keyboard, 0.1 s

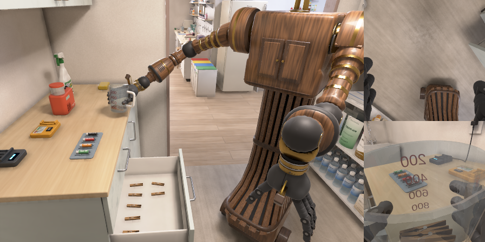R -327 457 1107, -48 13 -87, -88 -3 48, 76, tips 0 -51 144, 23 41 147, 0 43 147, -23 45 147. L 255 472 414, 1 100 0, -77 1 63, 126, tips 0 76 145, 23 -74 147, 0 -74 147, -23 -74 147. Camera 922, 1 46 89, 100 -2 0

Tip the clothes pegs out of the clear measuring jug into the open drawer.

R> d22 s6 k2 q3 j2 x15
